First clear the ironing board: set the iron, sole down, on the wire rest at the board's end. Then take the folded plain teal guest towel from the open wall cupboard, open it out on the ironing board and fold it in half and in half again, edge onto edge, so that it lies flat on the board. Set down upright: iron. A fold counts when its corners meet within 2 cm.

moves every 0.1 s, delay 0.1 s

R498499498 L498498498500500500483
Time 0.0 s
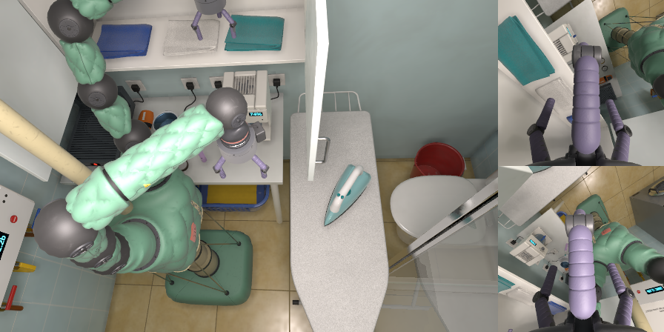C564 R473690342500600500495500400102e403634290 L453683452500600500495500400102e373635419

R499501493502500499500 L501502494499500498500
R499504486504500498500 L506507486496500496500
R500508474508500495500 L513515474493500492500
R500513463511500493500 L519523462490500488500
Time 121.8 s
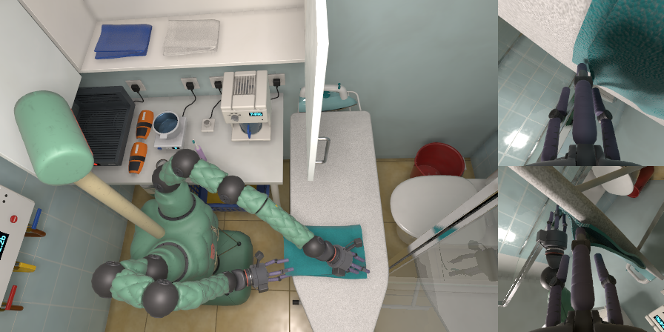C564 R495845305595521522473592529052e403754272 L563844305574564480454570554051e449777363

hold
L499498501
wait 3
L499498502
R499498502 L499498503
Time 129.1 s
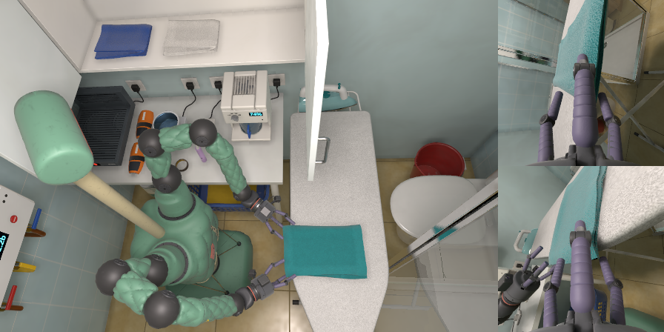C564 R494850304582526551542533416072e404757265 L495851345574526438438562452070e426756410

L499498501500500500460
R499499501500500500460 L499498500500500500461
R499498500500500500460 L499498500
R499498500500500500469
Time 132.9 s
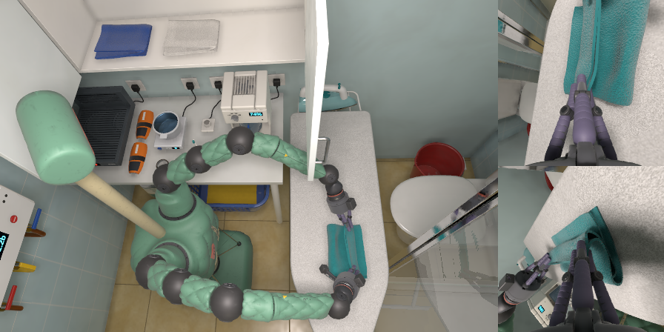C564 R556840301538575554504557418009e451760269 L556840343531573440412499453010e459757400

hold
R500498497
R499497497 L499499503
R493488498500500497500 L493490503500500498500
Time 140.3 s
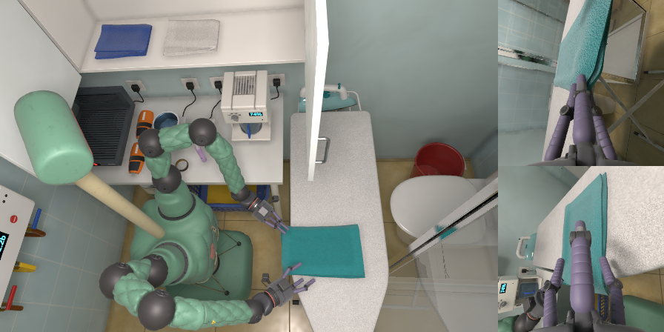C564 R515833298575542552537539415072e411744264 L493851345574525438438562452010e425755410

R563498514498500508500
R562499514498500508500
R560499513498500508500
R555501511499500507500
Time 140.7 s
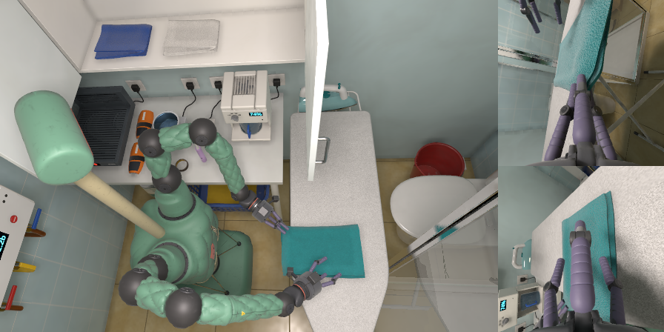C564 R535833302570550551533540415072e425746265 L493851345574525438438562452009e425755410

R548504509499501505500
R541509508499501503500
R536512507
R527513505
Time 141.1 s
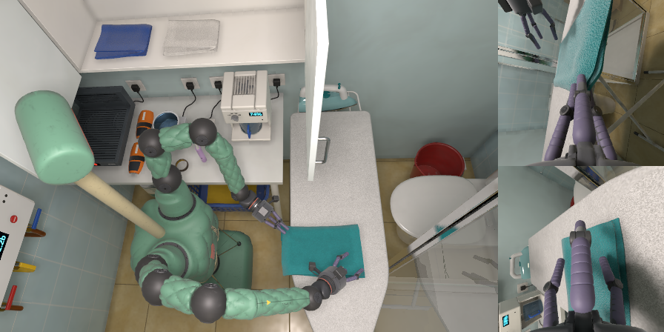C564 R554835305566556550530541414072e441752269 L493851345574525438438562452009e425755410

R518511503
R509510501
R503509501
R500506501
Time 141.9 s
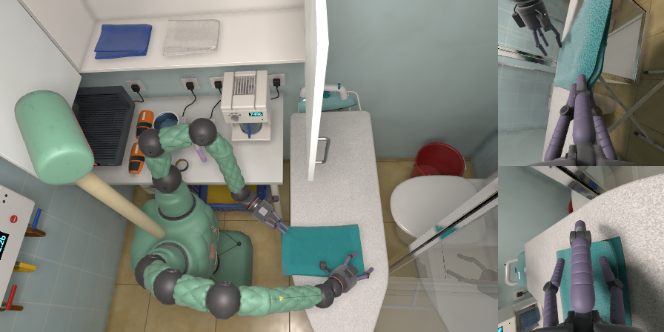C564 R562841307566556550530541414072e448759271 L493851345574525438438562452010e425755410

R506499498
R509499497
R510499497
R509498498
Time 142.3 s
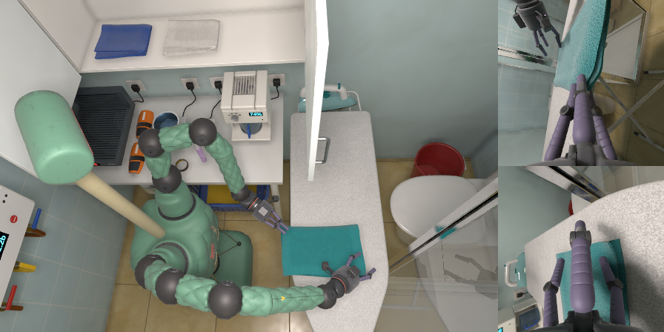C564 R565841306566556550530541414072e449761271 L493851345574525438438562452010e425755410

R508495498
R505491499
R502488500
R500489500
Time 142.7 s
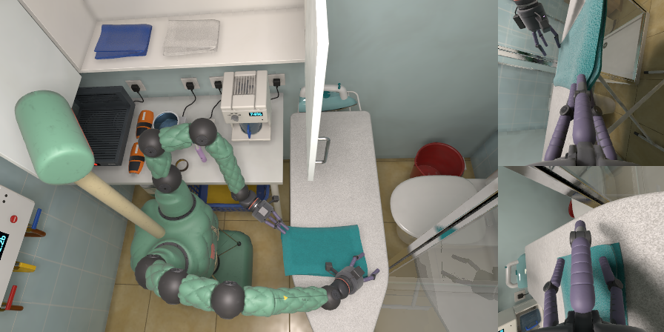C564 R567840305566556550530541414072e451762271 L493851345574525438438562452009e425755410

hold
hold
hold
hold
R486496498500500499500
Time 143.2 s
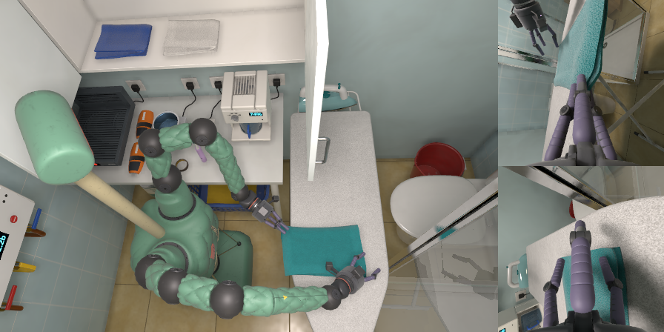C564 R568838305566556550530541414072e450761271 L493851345574525438438562452009e425755410

R472494495501499497500
R455491492501499496500
R444490490501499495500e459476487
R437491489501499495500e453478488
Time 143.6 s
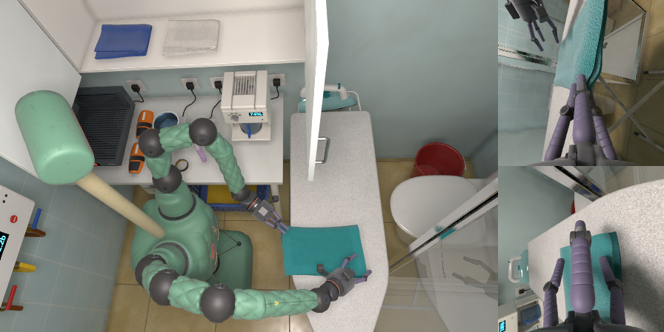C564 R557836303568553551532541414072e444756269 L493851345574525438438562452010e425755410

R435493490501499494500
R434496491501500493500
R434498493501500492500
R434501493502501491500
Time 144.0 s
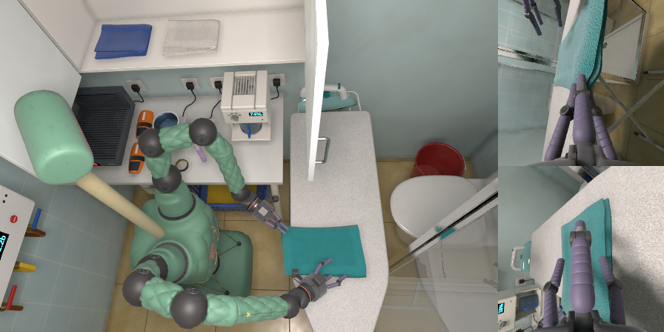C564 R534834300572547551535539415072e426748265 L493851345574525438438562452010e425755410

R434502494502501491500
R434504494502501491500
R435504494501500492500
R437505495501500491500e461500500
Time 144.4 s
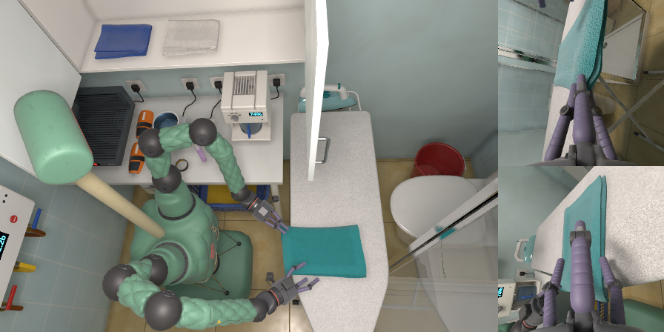C564 R510835297578537551538537415072e409745263 L493851345574525438438562452010e426755410

R440507496502500491500
R450517500502500493500
R462526505501500495500
R477532510501499496500
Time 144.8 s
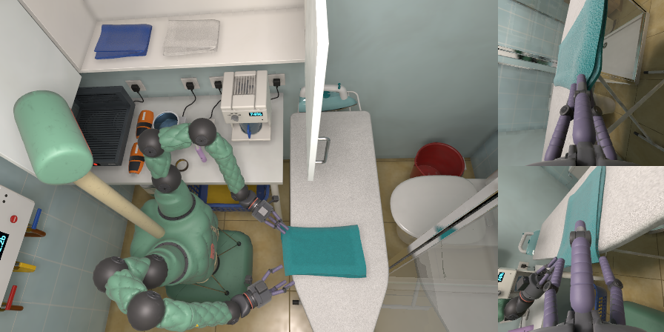C564 R490840296581529551541534415072e397746263 L493851345574525438438562452010e425755410

R489531512500499497500
R502522512
R512512513500500499500
R517504512
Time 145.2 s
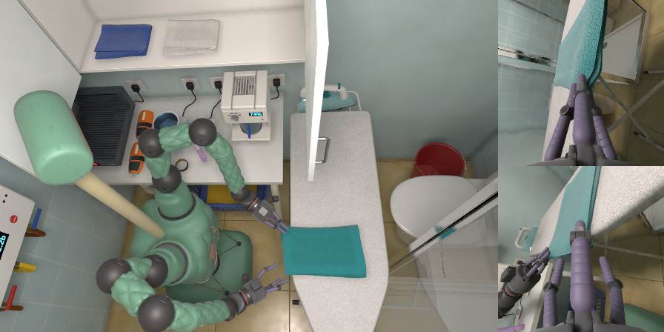C564 R488850301582526551543533416072e403755262 L493851345574525438438562452010e425755410

R517501511
R512499507
hold
hold
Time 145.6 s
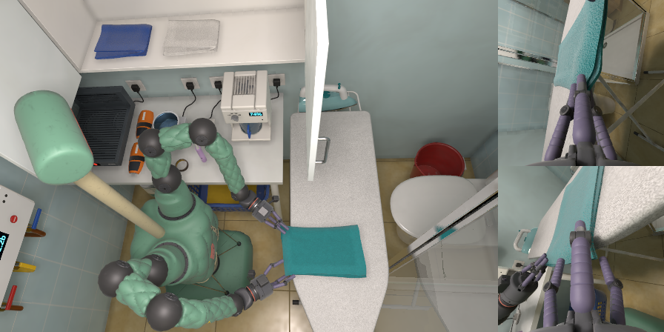C564 R493851303582526551543533416072e406757263 L493851345574525438438562452010e425755410

hold
R499497500500500500460
R500497500500500500460
R500497500500500500460
R500497501
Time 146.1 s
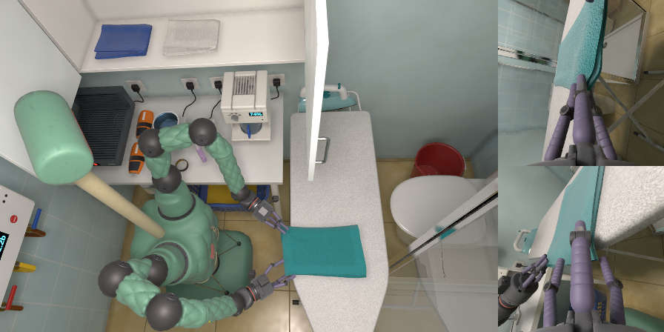C564 R493851303582526551542533416072e406757263 L493851345574525438438562452010e425755410

R500497501500500500460
R500497501500500500460
R500497500500500500460
hold
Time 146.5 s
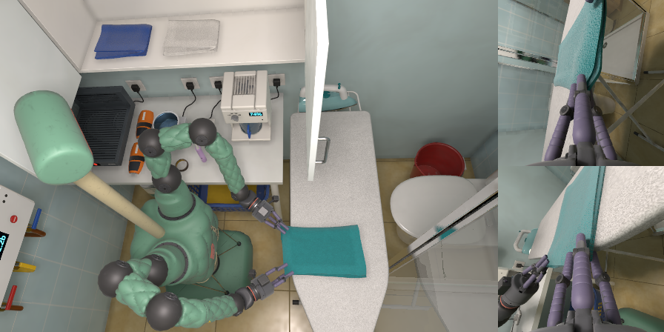C564 R494850303582526551542533416028e406756263 L493851345574525438438562452010e425755410

R499498500
hold
hold
hold
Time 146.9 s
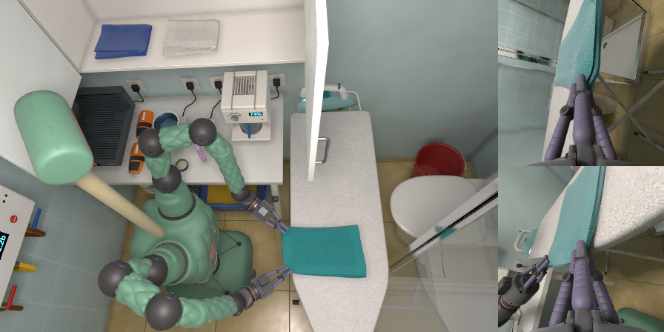C564 R494850304582526551542533416009e406756263 L493851345574525438438562452010e425755410

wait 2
R495487500500500501500 L496488500500500502500
R491473501500500503500 L493475501500500504500
R486456501500500505500 L489458501500500506500
R482446502500500506500 L486446502500501507500
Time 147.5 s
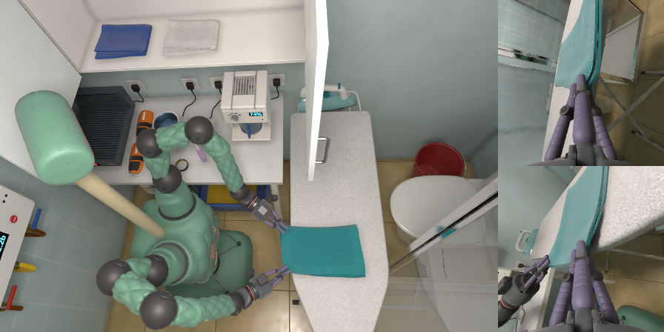C564 R491843304581529551541535416009e400749265 L491844345573529438436559451009e419748410

R481440502500500506500 L485440502501501509500
R480438503501499507500e446457512 L484438502501501509500
R481438503501499506500 L485438502500500508500
R482439502501499506500 L485439502500500507500
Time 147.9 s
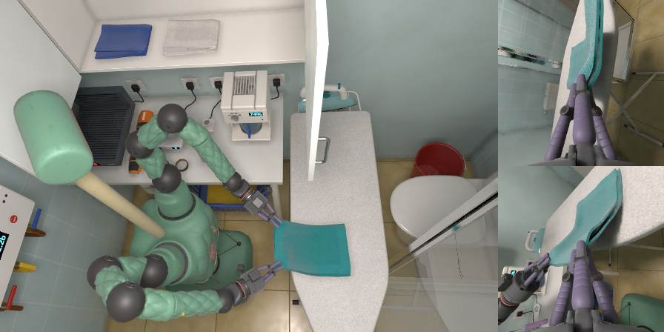C564 R485821305578535551538538416009e381733269 L486822346569537438430552452009e399731413

R483440501500500505500 L485440501500500506500
R483440501500500504500 L485441501500500506500
R483441501500500503500 L485442501500500505500
R484444501501500503500 L486445501500500504500
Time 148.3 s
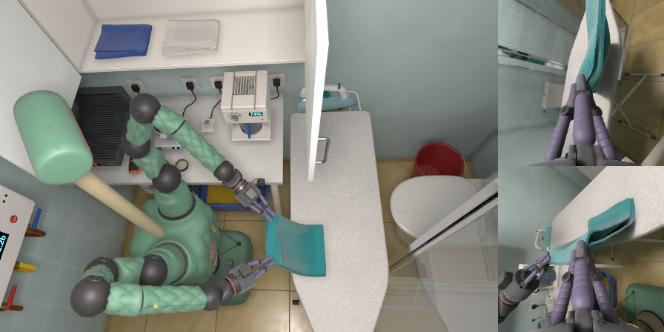C564 R479803305577539551536540416009e367725271 L481804346567541438426548452009e384724417

R486460500501500503500 L487461501501500504500
R488481500501499503500 L489481500500500504500
R492507501 L493507500
R496524501 L497525500
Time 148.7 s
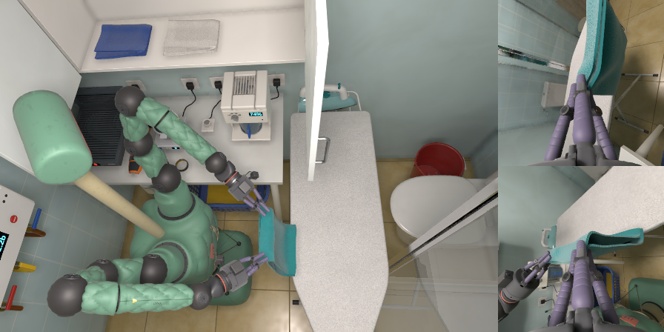C564 R474792305575541552535542416009e354721272 L477793346565544438424544452009e374719422

R499531500 L498532500
R499528499e515508502 L499528500
R499518500499501501500 L499517500
R498507500
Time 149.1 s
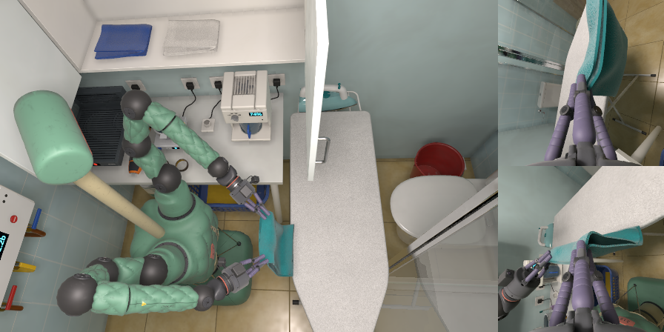C564 R474801305575541552535542416009e359722272 L477802346565544438424544452009e377721419

hold
hold
L499499500501500501500
hold
